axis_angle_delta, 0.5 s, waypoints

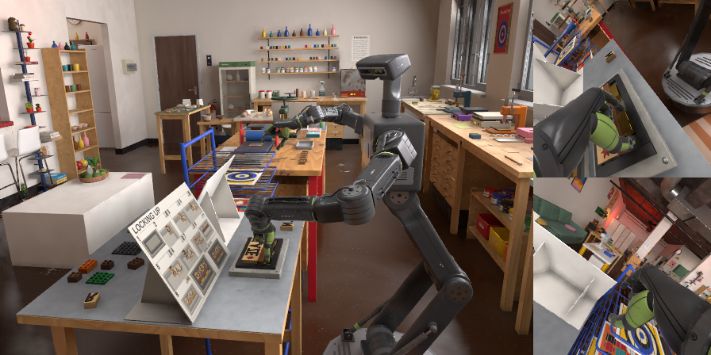R 471 -227 319, 50 7 -86, 86 5 51, 37, tips 15 11 124, 15 82 126, 6 44 74, -10 40 66, -22 40 59. L 447 279 43, 0 0 -100, 7 100 0, 36, tips 15 -12 124, 16 -81 126, 7 -44 64, -10 -41 57, -22 -41 51. Base. Camera 333 1561 657, 9 -96 -26, -100 -8 -2

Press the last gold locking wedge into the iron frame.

right position: 0.0 0.0 0.0; gripper: 3.7; thumb: 0.0 0.0 0.0; index: 0.0 0.1 0.0; middle: 0.0 0.0 0.0; ring: 0.0 0.0 0.0; little: 0.1 0.0 -0.1
left position: -0.1 0.5 2.4; rotation: 0.58 0.79 -0.19 0.2; gripper: 4.8; thumb: 0.0 0.9 0.0; index: -0.1 -1.0 0.0; middle: 0.0 0.0 0.9; ring: 0.0 0.1 0.7; little: 0.1 0.2 0.6
base: 0.0 0.0 0.0
